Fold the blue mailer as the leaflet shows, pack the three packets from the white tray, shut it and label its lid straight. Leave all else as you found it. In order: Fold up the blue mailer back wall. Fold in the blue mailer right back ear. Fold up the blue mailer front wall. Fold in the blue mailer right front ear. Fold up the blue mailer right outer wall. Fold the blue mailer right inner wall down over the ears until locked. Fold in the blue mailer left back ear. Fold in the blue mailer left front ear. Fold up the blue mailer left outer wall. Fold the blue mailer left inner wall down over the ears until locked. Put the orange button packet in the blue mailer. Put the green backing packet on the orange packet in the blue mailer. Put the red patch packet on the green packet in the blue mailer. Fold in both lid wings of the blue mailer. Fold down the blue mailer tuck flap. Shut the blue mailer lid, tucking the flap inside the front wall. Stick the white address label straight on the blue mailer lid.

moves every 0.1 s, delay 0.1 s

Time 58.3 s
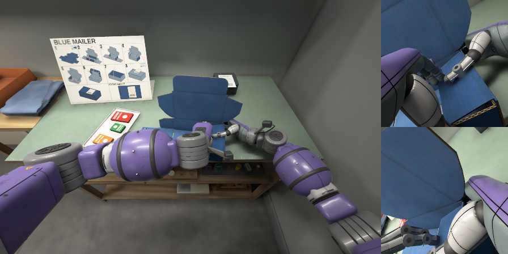C549 R523611349401513490493525597069t516505625i521589626m504589625r488591621e589589259 L518612333517597517490519402086t515505624i521404625m504404625r488403622e432573290 E500550

hold
R500500501 Lt500494501
R501494503 Lt500493501m500501500
R504489504
R517489502 Lt499493501
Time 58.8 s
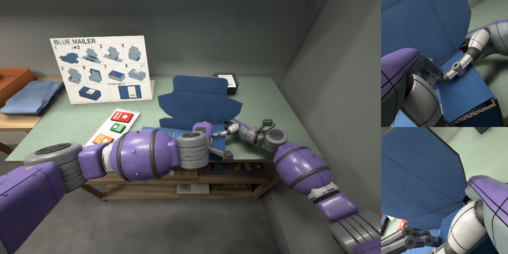C549 R524609350401513490493525597069t515505625i521589626m504589625r488591621e590588259 L518612333517597517490519402084t515503624i521404625m504403625r488403622e431573290 E500550

R530494498501499500500t500497500i500503500m500503500r500501500 Lt499494501i500501501
R537500494505496500500m500504500 Li499501501
R534504493509494501500
R519512496510494500500m500501500 Lt500497501i499502500
